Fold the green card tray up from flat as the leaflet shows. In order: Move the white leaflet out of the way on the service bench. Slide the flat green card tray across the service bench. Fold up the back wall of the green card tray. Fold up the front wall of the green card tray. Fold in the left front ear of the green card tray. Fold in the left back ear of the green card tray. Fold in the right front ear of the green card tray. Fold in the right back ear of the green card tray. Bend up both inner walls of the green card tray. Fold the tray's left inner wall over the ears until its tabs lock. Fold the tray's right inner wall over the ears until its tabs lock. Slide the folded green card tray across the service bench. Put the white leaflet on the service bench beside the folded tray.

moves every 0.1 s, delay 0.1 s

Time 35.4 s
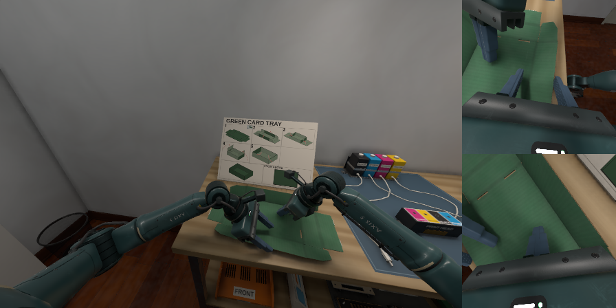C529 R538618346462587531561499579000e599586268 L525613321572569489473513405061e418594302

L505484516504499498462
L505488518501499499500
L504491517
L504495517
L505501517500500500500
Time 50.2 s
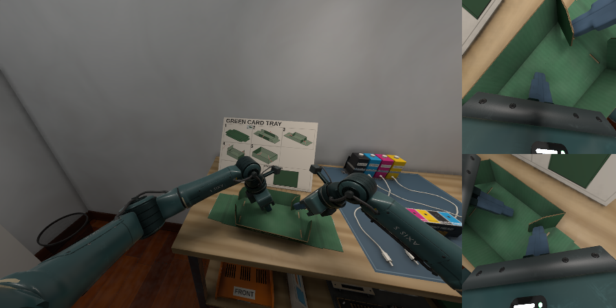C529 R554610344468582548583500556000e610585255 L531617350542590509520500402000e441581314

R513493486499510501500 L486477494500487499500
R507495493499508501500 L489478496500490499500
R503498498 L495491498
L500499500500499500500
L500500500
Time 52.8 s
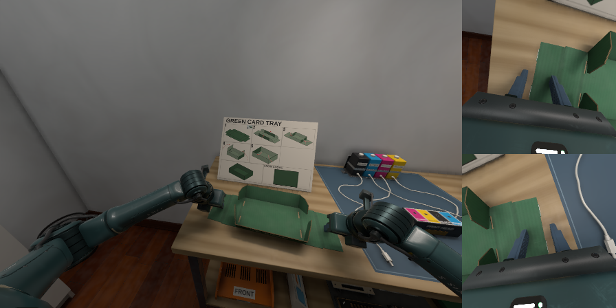C529 R578618328510586550596505473044e615587241 L481617356519586547596495472044e404587300

hold
R495506502 L504505499
R490504503 L508504498
R487503503 L512503497
R488503503 L512503497
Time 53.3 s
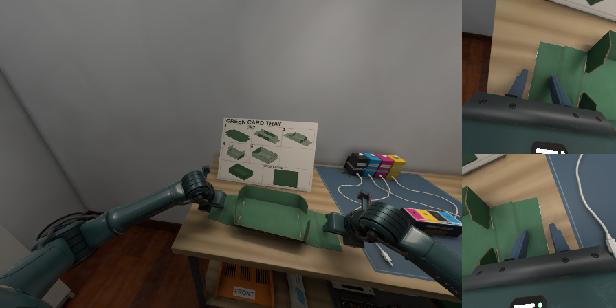C529 R577618329511586550596504472043e614588243 L481617356517586548596496473044e405587301

R491502502 L509502498
R495501501499499500500 L507500498499501500500
R496498501497500494500 L505498498501501507500
R495495501496500487500 L506495498503501513500
R494491502496499486500 L506491498504501514500
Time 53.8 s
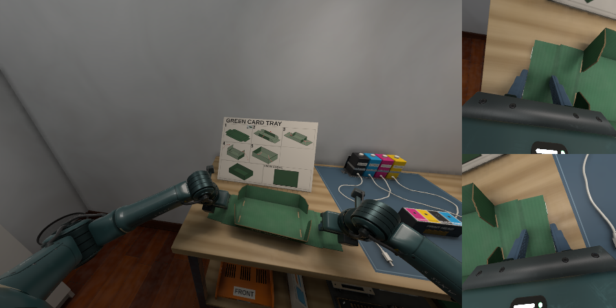C529 R574617329514587548596500472045e612588246 L484616355513587548596500473045e408587302

R493489502497499489500e495489523 L507489498503501511500
R491488502498499493500e498486519 L509488497502501507500e513488512
R492490502e500488512 L509490497e507488510
R496498501501498505500e507491498 L504497498498501495500e495495501
R501506499503498512500e513495483 L499506500496501489500
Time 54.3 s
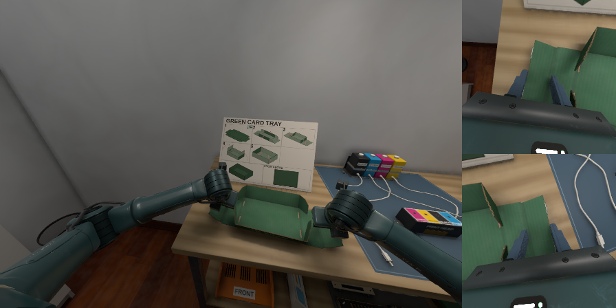C529 R572612330531585544594480472045e609584257 L486611354497585553595520474046e416583309

R503508498504499514500e514498477 L497508501496501486500
R503506499503499513500 L497506501497501487500
R504503499503499511500 L496503500497501488500
R506501499503499510500 L495501501497501490500
R506503498502500507500 L495503502498501494500
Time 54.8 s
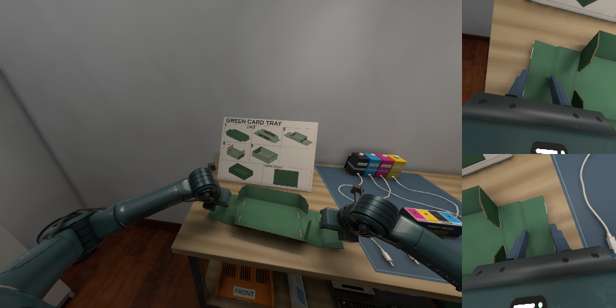C529 R574615329512587548596501473044e615582247 L484614355515586548596498473044e407584303

R504507499501500504500 L496507501499500497500
R502506500 L497506500
L498502501500500499500
hold
L500500500
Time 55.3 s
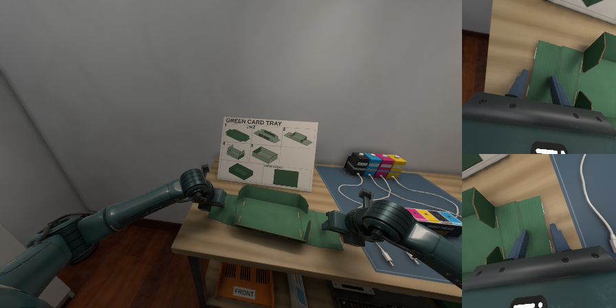C529 R576617328506586550596509473044e617582242 L482616355521586546596491473044e403585301

hold
hold
R500500499
L501500499
hold
L500500500
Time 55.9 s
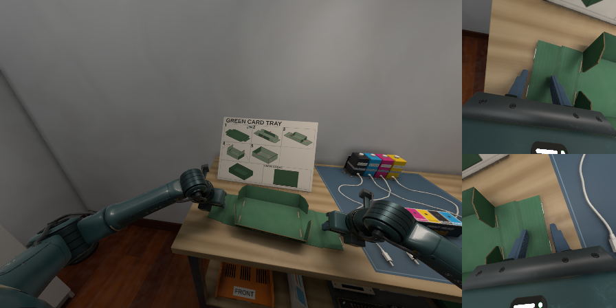C529 R576617328506586550596509473044e617582242 L482616355521586546596491472044e403585301

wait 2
R498502501 L501502500
R496504502 L503504500
R494504502 L506504499
R493500502 L508500498
R492492502501499503500 L508492498499500497500
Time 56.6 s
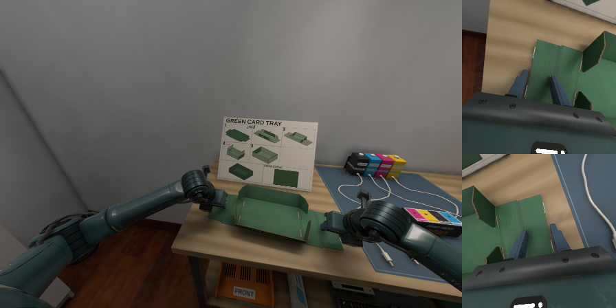C529 R575617329507586550596508473044e616583244 L483616355521586546596491473045e405586302

R493483502502499506500 L507483498498500494500
R490478502503499509500 L510478496498501491500
R487478503503499510500 L513478496497501490500
R481475505503499510500 L518475495497501490500
R475472507503500510500 L524472493497501490500
